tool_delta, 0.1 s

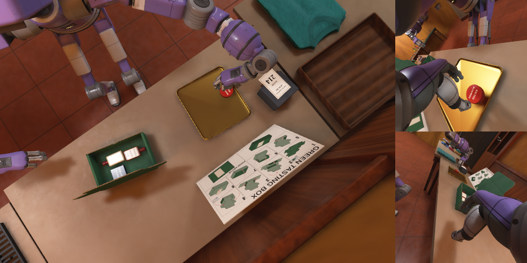R -612 1041 57, 17 98 3, 97 -17 18, 58, tips 15 11 124, 24 83 126, 6 83 125, -10 40 66. L 126 1094 360, 0 99 -17, 100 1 3, 61, tips 15 -8 124, 23 -85 125, 7 -85 125, -10 -40 66. Base. Camera 1179, 0 99 15, 100 0 0

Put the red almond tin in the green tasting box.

R500500500500500500501t500500500i500500500m500500500r500500500 L500500507500500500502t500502500i500498500m500498500r500500500 B500500500
